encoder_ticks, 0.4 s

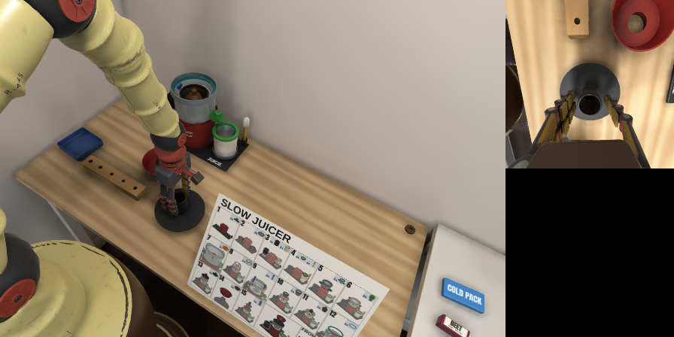R joints 4 10 48 105 0 18 -87, 448 -31 71, -1 0 -100, 99 -12 -1, 61. Torso joints 252. Base. Camera 8 -369 904, 61 17 -78, 37 -92 9
2097,2159,2589,3237,2047,2256,1053,61,252,0,0,2048

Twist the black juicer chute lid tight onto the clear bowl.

2097,2159,2589,3238,2047,2257,1053,35,252,0,0,2048
